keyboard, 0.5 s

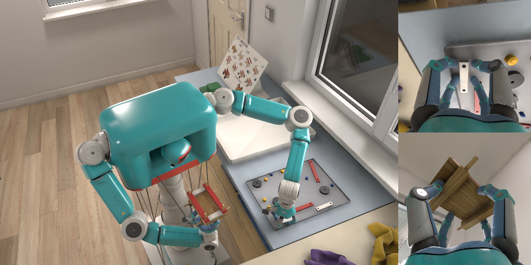R -33 900 592, 0 -100 1, 48 -1 -88, 93, tips 0 -53 123, 39 0 123, 0 53 123, -41 0 124. L 279 1187 704, 1 100 0, -87 1 50, 35, tips 0 25 123, 26 0 123, 0 -23 122, -25 0 123. Base. Camera 1203, -4 68 73, 100 6 0

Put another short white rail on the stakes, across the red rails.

R> x15 L> x13 thumb 0 -9 0 index -7 0 0 middle 0 9 0 ring 8 0 0
